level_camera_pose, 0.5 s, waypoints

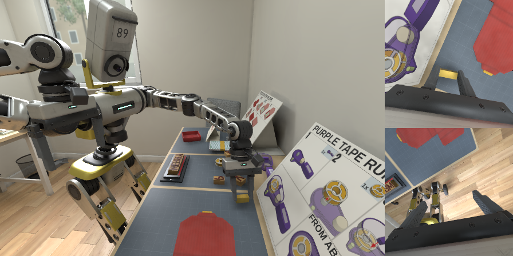R -269 175 367, 0 100 0, -40 0 -91, 110. L 144 396 463, 2 96 -26, -100 0 -8, 41. Base. Camera 437, -1 33 94, 100 4 0
R433544342500600500460500409110 L536599366502596474400500492041 B500500500

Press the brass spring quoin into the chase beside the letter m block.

L522588375501597474400500497030
